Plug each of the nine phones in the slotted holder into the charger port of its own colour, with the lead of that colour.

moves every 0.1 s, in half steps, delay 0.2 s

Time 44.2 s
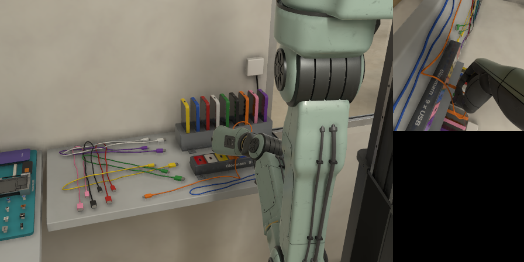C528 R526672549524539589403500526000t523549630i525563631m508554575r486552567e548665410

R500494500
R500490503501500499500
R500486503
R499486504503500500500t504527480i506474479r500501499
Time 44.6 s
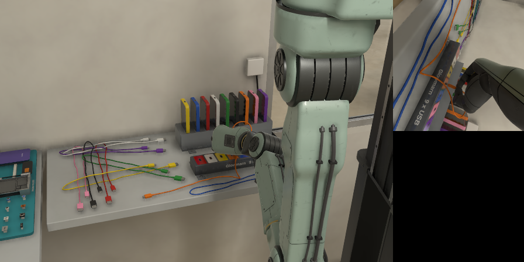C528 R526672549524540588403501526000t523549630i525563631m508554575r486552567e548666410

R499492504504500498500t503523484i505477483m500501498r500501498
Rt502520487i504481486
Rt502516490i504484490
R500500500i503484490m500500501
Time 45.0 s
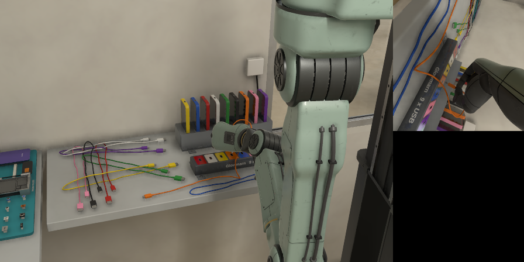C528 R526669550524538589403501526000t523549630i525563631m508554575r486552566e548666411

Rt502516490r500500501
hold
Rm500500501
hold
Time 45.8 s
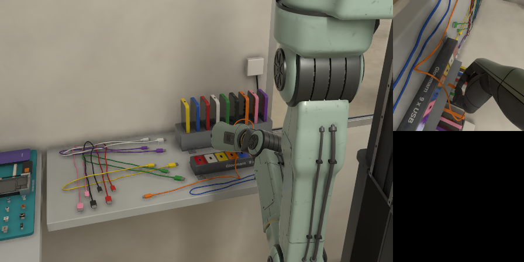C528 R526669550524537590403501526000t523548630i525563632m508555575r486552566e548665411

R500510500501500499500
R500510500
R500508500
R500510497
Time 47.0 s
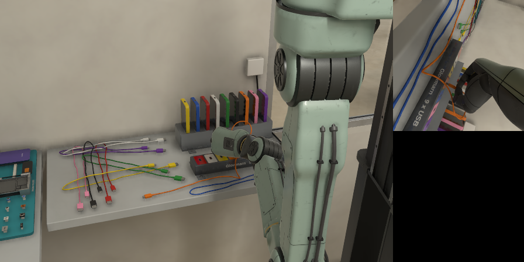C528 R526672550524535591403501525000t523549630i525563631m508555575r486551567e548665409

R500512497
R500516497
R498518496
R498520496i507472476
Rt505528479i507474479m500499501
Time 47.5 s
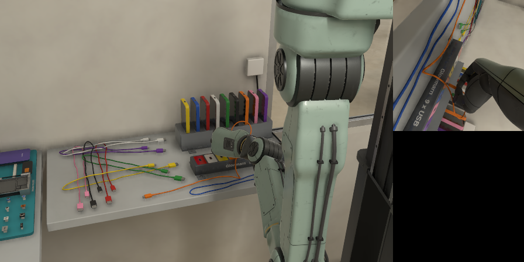C528 R526673550524534591403501525000t523549630i525563631m508555575r486551567e548665409

R498520496t504525481i506475481
Rt503523484i505478484m500499502r500500501
Rt503521486i505480486m500500502r500499502
Rt502518488i504482488m500500503
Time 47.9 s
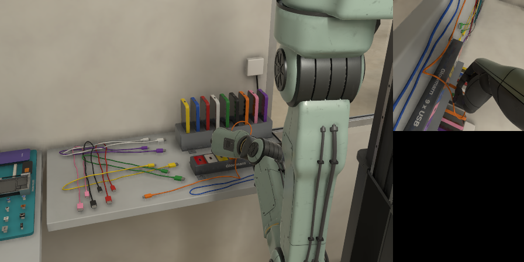C528 R526673550524534591403501525000t523549630i525563631m508554576r486551567e548665409

Rt502516490i504484490r500499503
Rt502513492i503487492m500499503
Rt501510493i502489493m500499503r500499503
Rt501507495i502492495m500499503r500499503
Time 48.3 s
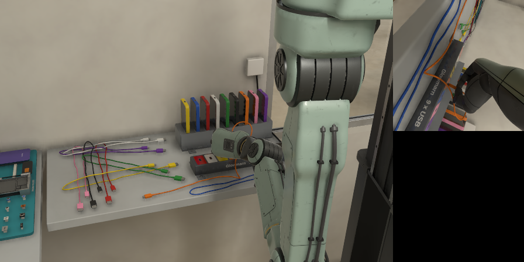C528 R526673550524534591403501525000t523549630i525563632m508554579r486550570e548665408

R500518497t500505496i501494496m500500503r500499503
R500524497m500500503r500500503
R500522497i499494497m500500503
Rt500506497r500500502
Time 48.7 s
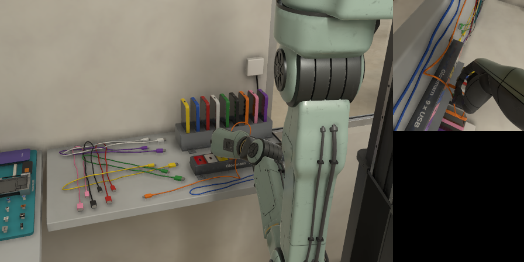C528 R526673550524534591403501525000t523547630i527563631m508552582r486549573e548665408

R499520499
hold
Rm499500501
hold
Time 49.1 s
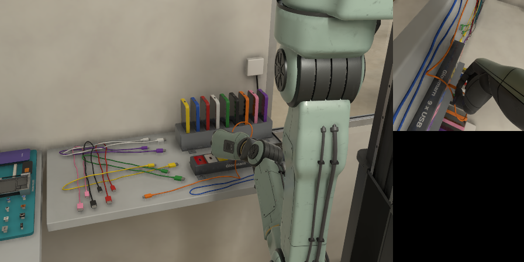C528 R526674549524534591403501525000t522547629i525563631m509552585r486549576e548665408

hold
R500510500t501505497i501496497m500500501
R500500500t500500498i500502498m500500502r500499502
R500498500500500500500t500494499i499509499m500500503r500499503
R500496500t500492500i499510500r500499503
R500494500t501492501i499509501m500500502
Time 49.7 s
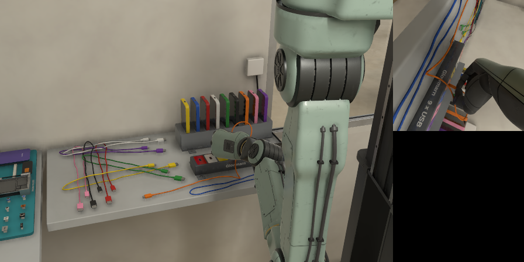C528 R526674549524535591403501525000t522547629i525564631m508552586r486549576e548665408

R498490496t500496500
R497486489
R495482479
R487474467497504503500
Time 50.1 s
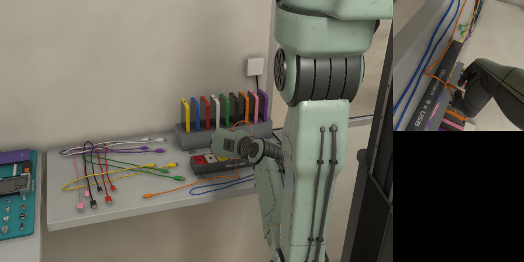C528 R526673549524535591403501525005t522539629i524574631m508552589r486548579e548665408

R478470459493506507500
R469468459487510512500
R464472460483514517500
R461478465480516520500
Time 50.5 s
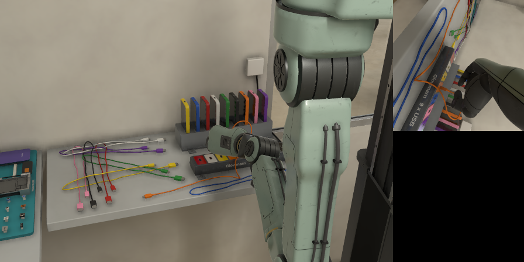C528 R523667542525538589404499528005t522539628i524574631m508552589r486548579e549665403

R459486471477520523500
R456492474476522524500
R452500473472524526500
R446506471468526530500
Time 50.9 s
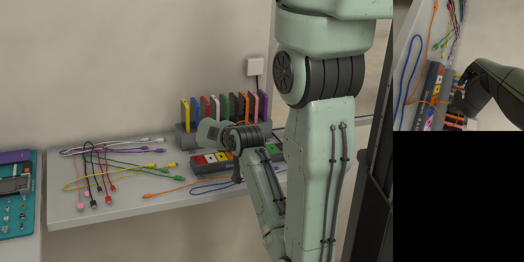C528 R514663534529554579409490540005t522539628i524574631m508552589r486548579e551665404

R439512470465528533500
R436518467462530536500
R433522464461532538500
R433524464461532538500
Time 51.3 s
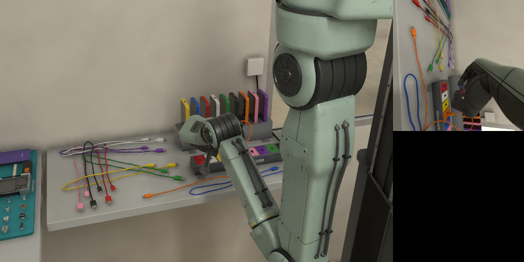C528 R502665526528577557422483561005t522539628i524574631m508552589r486548579e549666413

R431524466461532538500
R433522464461532538500
R437524465462530536500
R446530471468526530500
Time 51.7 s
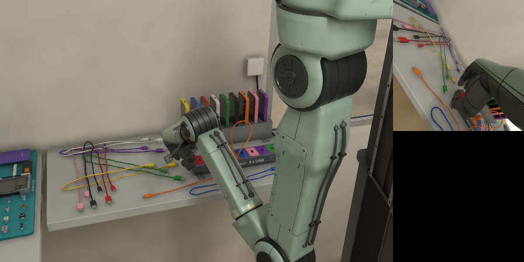C528 R487671517514596526445485582005t522539628i524574631m508552589r486548579e543665422

R457530476474520523500
R469528483483514517500
R482524490489510512500
R491518495495504506500
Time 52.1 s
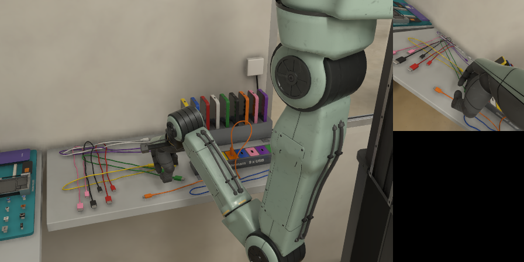C528 R474678509494600501465497594005t522539628i524574631m508552589r486548579e540665425

R499512499
R500506500
hold
hold
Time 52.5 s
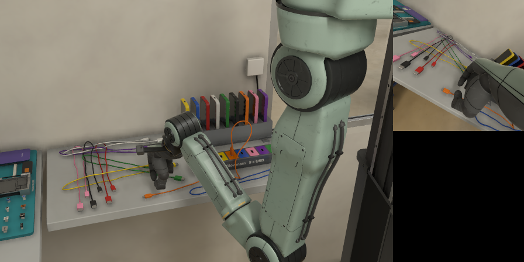C528 R471682508489599496470500595005t522539628i524574631m508552589r486548579e540665425

R500512500500502500500
R499528499
R497538497500502500500
R497542497500504500500
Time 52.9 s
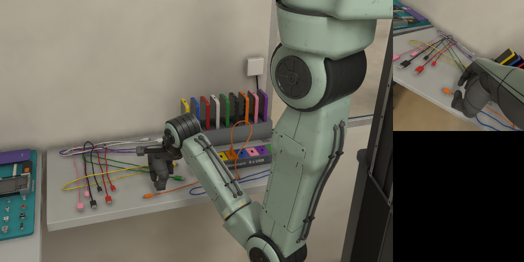C528 R471683508489599496470500595005t522539628i524574631m508552589r486548579e541665424

R497532497
R497518497
R497508500
R500504500
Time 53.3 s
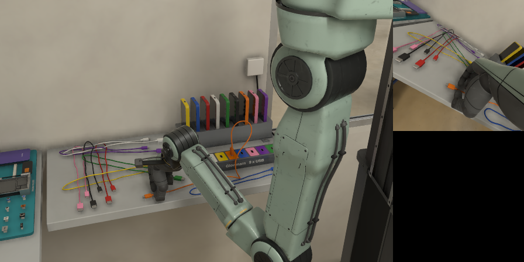C528 R470691507489599496472501596005t522539628i524574631m508552589r486548579e543665422

hold
hold
Rt500505501i500497501
Rt500506501i500495501
Ri500495500
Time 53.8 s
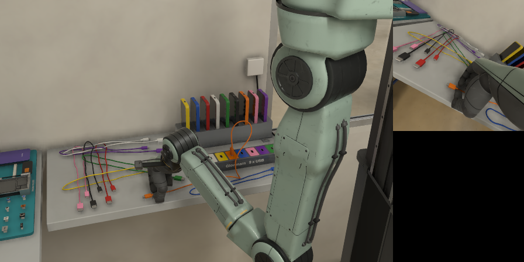C528 R470692507488599497472500596005t522539628i524574630m508552589r486548579e543665421

Rt500503500i500495500
Rt500502500i501495500
Rt500502500
Rt500503500i500495500
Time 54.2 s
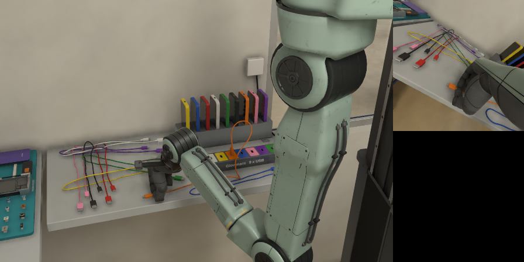C528 R470692507488599497472500596000t522545629i524569631m508552589r486548579e543665421

Rt500503500
Rt500503501i500496500
Rt500504500i501495499
hold
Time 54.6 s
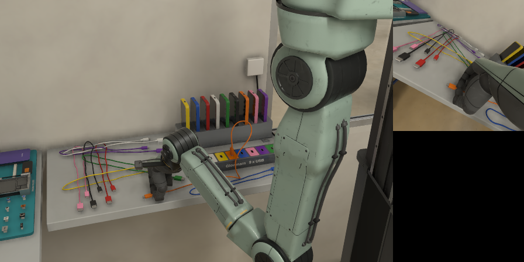C528 R470692507488599497472500596000t522547629i525564631m508552589r486548579e543665421

Rt502511493i503489493m500500499r500501499
Rt504522486i505479485m500500496r500500497
Rt505530477i504472476r501500496
Rt503529479i500475480m500500496r500500496
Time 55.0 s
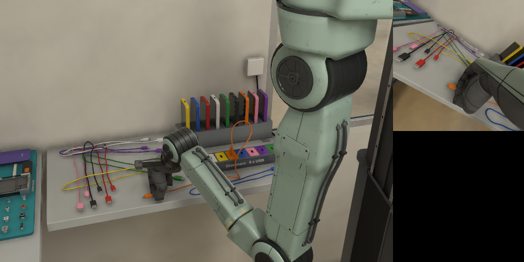C528 R470692507488599497472500596000t523548629i527563632m508552589r486548579e543665421

Ri505473478m500500496r500500497
Rm500500496r500500497
Rm500500496r500501497
Rt506529479m500500496r500501497
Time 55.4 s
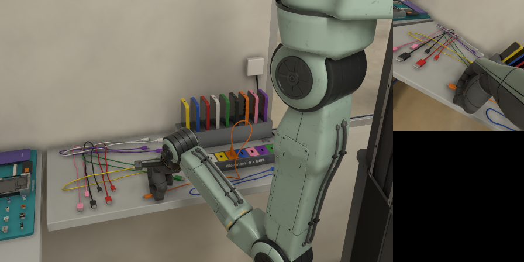C528 R470692507488599497472500596000t522549628i526562631m508552584r486548575e543665421

Rm500500496r500501497
Rm500500497r500501497
Rm500501497r500501497
R501500501r500501498
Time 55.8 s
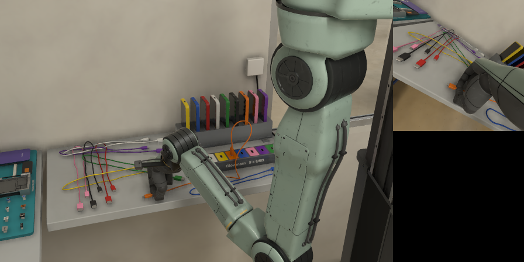C528 R470692507488599497472500596000t522549628i525562631m508552579r486549571e543665421

R501492501m500502499r500502498
R500482500
R500470500t506526482i506475480m500501499
R500472500t505522485i505478484m500501497r500501498
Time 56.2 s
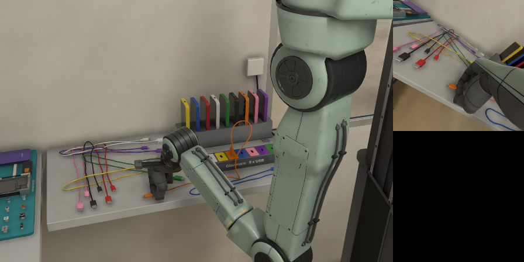C528 R470691507489599496472500596000t522549629i525563631m508553576r486551568e543665422

R500486500t504519488i504482487
Rt503515491i503485490
Rt503514492m500500501
Rr500500501
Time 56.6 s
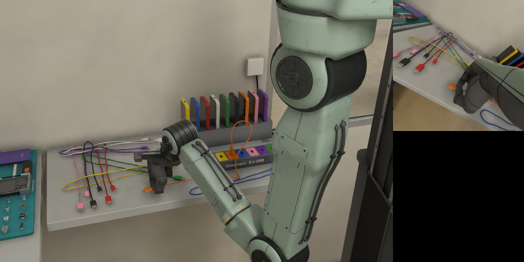C528 R470686507488599496472500596000t521549629i525563631m508555574r486553566e541665423

Rm500499502
hold
R501494501
R502482504501500496500r500499501
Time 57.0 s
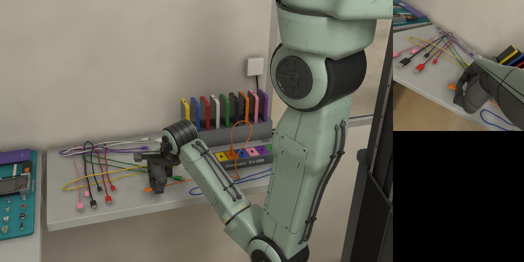C528 R470686507489599496472500596000t522549629i525563631m508555575r486552566e541665423

R502464513504500493500
R504448522506500487500
R508432539509498481500
R513418557510498477500t503516490i503484489
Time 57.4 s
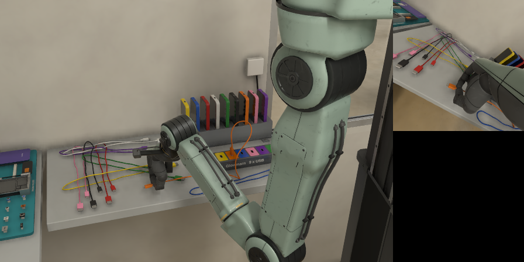C528 R470682509491600498472500596000t522549629i525563631m508554575r486552567e539665425

R517412574510500474500
R519414584511500472500
R521416588513498474500t504519488i504482487
R524416591513498474500t503516490i503484489
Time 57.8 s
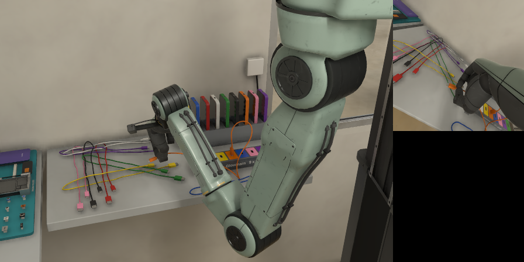C528 R474665521508600505471497596000t522549629i525563631m508554575r486552567e527661439

R531420586514500472500t504519488i504482487
R541426577514500472500t505522485i505479484
R559438566514498472500t505524483i505477482
R578448553514498472500t506527480i506475479
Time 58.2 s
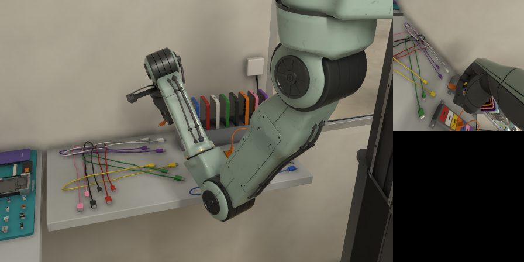C528 R480646541528595514469495595000t522549629i525563631m508554575r486552567e516651457

R595458544514498472500t507529478i507473477
R607470539514498472500
R614480537514500472500t506529478
R617482534514500472500
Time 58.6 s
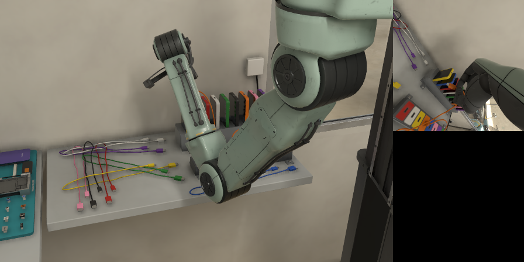C528 R498634555547585523467492594000t522549629i525563631m508554575r486552567e517648465

R610482539513498474500
R599484551514498472500
R580486566514500472500
R560492580514500472500
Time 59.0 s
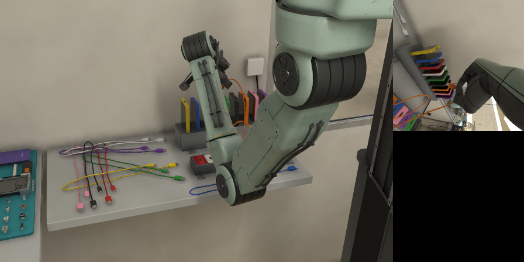C528 R524629563563571532464491593000t521549629i525563631m508554575r486552567e526650465

R539504588514498472500
R520520592513498474500
R509534583511498478500
R502548566510496482500
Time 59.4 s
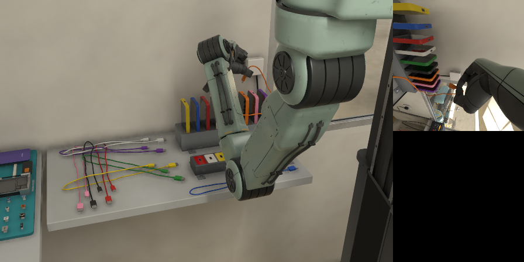C528 R540627581576553537462490592000t521550629i525563631m508554575r486552567e531649469

R498552544508496488500
R497544524507498493500
R498532511
R497522503t506527480i507473478
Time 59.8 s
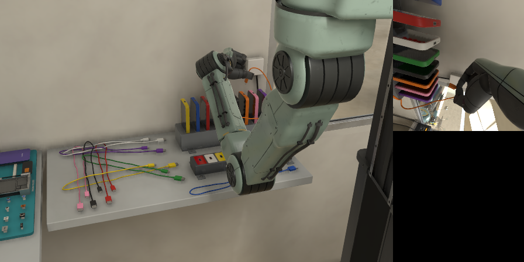C528 R542635596582540541460490591000t521550629i525563631m508554575r486552567e531648471

Rt505524483i506476482m500501499r500501499
R499502499500498500500t505521486i505480485m500501497r500501498
Rt504517489i504483488
R500500500t503514491i503485490m500500499
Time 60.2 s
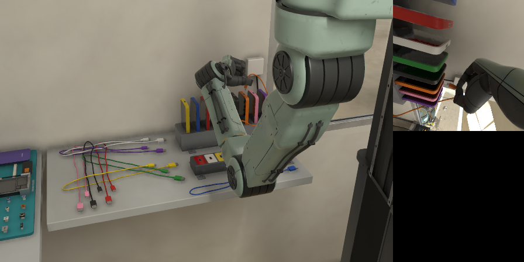C528 R542640597583538542459489591000t521549629i525563631m508554575r486552567e532649470

Rm500499502
Rr500500501
hold
Rm500500501
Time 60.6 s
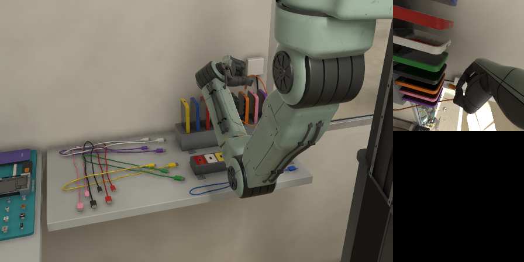C528 R542640597582538542459489590000t522549629i526563631m508555573r486552565e532649469

hold
hold
R500500500500490500500r500499501
R500500500499480499500
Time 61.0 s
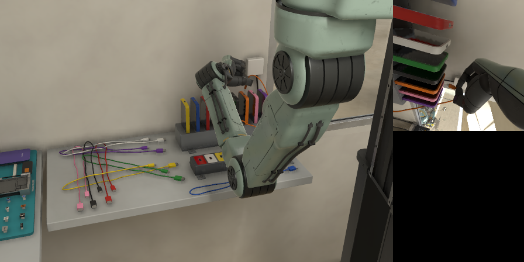C528 R542640597582538542459489590000t522549629i526563631m508554575r486552566e532649469

R501502496499470499500t503516490i503484489
R500500494499462499500t504519488i504481487
R500500497499460499500t505523484i505478483
R499500499499462499500t506526482i506475480
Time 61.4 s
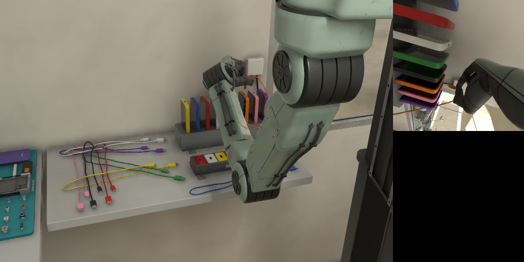C528 R541640598576537553446490584000t522549629i526563631m508554575r486551567e535651466

R500502497499464499500t506528479i507473478
R500500497499464499500t506529478i507472476
R500500497499466499500
R500500500499472499500
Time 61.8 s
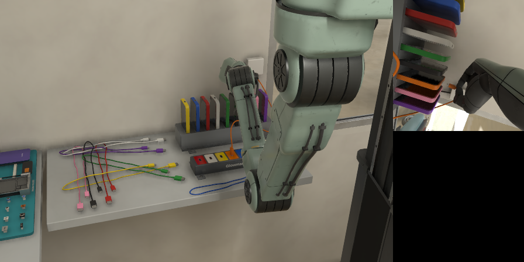C528 R540640598558537572424492565000t522549629i525562631m508554575r486551567e542655462

R500502500497480500500
Rt506528480i507474478
Rt505524483i506477481m500500499r500501499
Rt504521486i505480485m500501497r500501498
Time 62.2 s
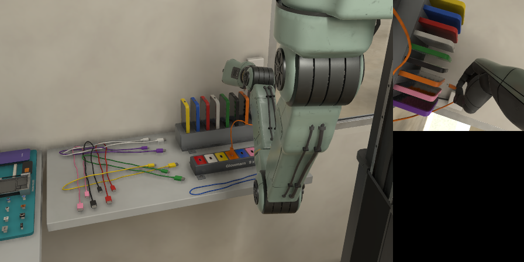C528 R539640598542538583412493548000t522550629i525562631m508554575r486551567e546655461

Rt504517489i504483488
Rt503514491i503485490m500500499
Rm500499502
Rr500500501
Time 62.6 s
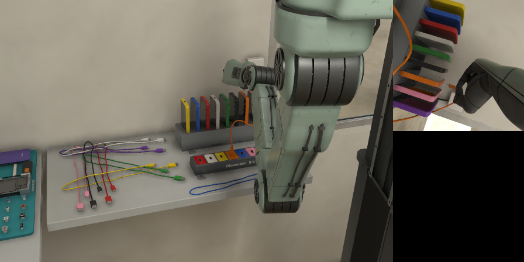C528 R539640598541538583412493547000t522549629i525563631m508555573r486552566e546655461

R500498500
Rm500500501
hold
R500500500500498500500
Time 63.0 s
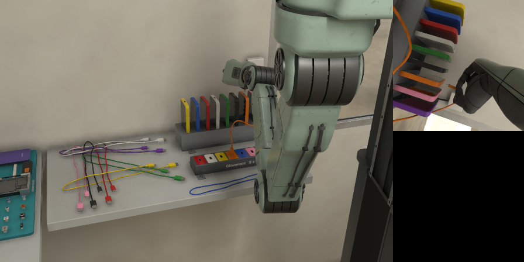C528 R539640598541538583412493547000t522549629i526562631m508554575r486552566e546655462

R500502497503488497500r500499501
R500504494505478497500
R500504492505470497500
R501502493507466495500t503516490i503484489
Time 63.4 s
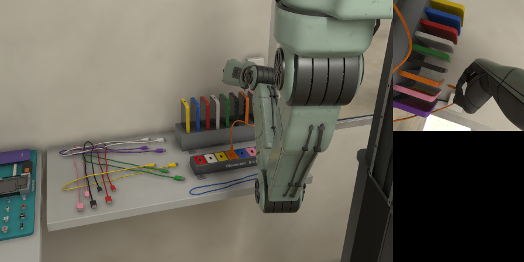C528 R539640598538537585410494544000t522549629i526562631m508554575r486552567e547655461

R501502493507468495500t504519488i504481486
R501500496507474495500t504522486i504479484
R500500497503484497500t505525483i505477481
hold
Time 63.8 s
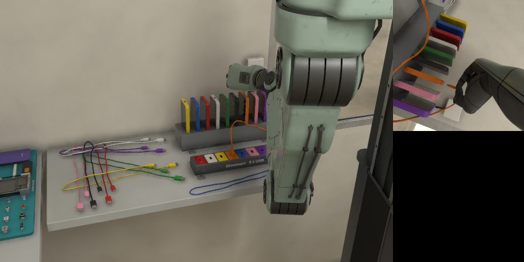C528 R538641596518532593402495521000t522549629i525562631m508554575r486551567e551655461

Rt504521487i504480485m500501499r500501498
Rt503517490i503483489m500501498
Rt503515491i503485490m500500499r500501499
Rm500499501
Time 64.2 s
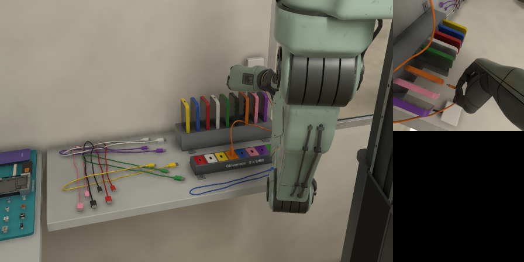C528 R537641596512530595401496514000t522549629i525562631m508554575r486552567e553655462

Rt503515491r500500501
hold
R500500500501502501500
R500504503507512504500
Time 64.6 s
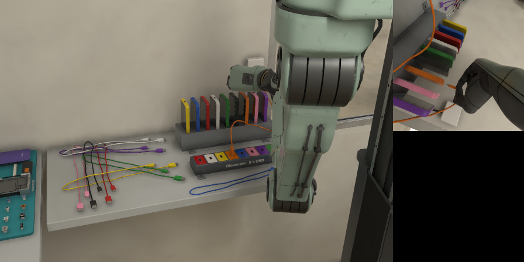C528 R537641596512530594401496514000t521549629i525563632m508554575r486553566e553655462

R500510503512520505500
R499510499510514504500t504516490i504484489
R500510497t504519488i504481486r500499501
R500508500t503516490i503485489
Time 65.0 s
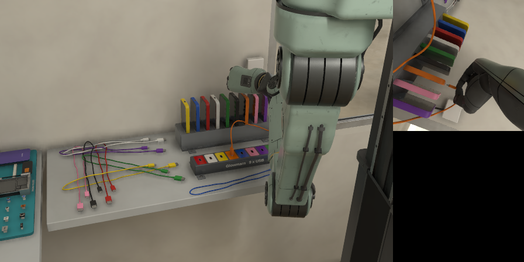C528 R538642597519526595403493522000t521549629i525563632m508554575r486552567e551656458

R501508501t503515491i503485490
R500510500t503516490i503484489
R499512499t504519487i504481486
R499512499t504522485i504479483
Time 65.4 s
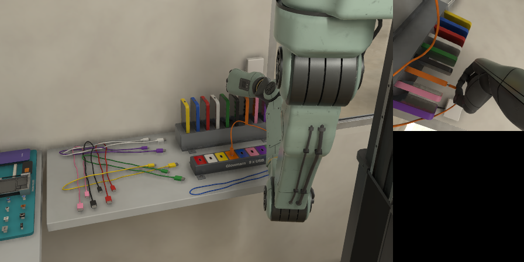C528 R538643597521524595403491524000t522549629i526563632m508554575r486551567e551657457

Rt505525483i505476481
Rt506527480i506474478
Rt507529478i507472476
hold
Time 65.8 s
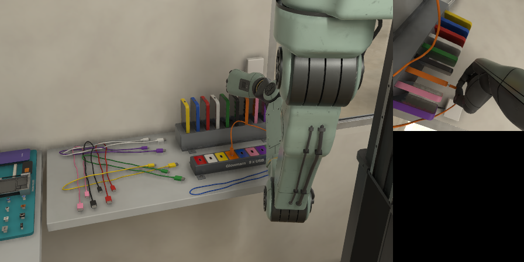C528 R538643597521524595403491524000t522549629i525563631m508554575r486551567e551657456

Rt506529478
R500510500
R500502500
R500496500500500500500
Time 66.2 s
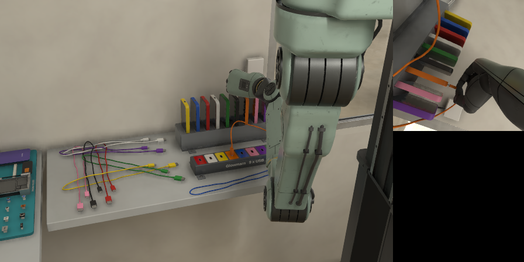C528 R538643597521524595403491524000t521550629i525563631m508554575r486551567e551657456

R501490501499500501500
R501486501496500502500t506528479i507473477
R500486503490500502500t505524483i506476481m500501499r500501498
R502490504485498502500t504521486i505479485m500501497
